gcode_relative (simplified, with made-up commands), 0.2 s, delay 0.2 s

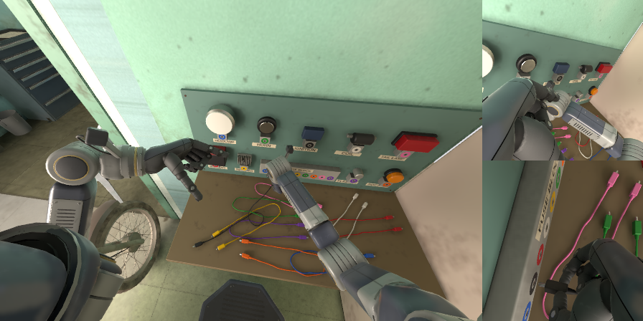R 582 -62 91, 50 45 -74, -11 -81 -57, 2, tips 18 34 107, 19 57 109, 7 45 63, -10 43 55, -22 41 50. L 328 110 446, -21 -86 -47, -96 28 -9, 72, tips 15 12 123, 16 -105 124, 6 -44 74, -10 -40 66, -21 -39 60. Base. Camera 110 13 758, 64 9 -76, 15 -99 0

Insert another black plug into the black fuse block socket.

T1 G91 G1 X2.7 Y-0.4 Z-0.1 A0.0 B0.2 C-0.6 S0.0
T1 M100 (thumb) 0.8 1.1 -0.3
T1 M100 (index) 0.7 -1.7 -1.2
T2 G91 G1 X-1.0 Y0.1 Z0.2 A0.0 B0.0 C0.0 S71.7
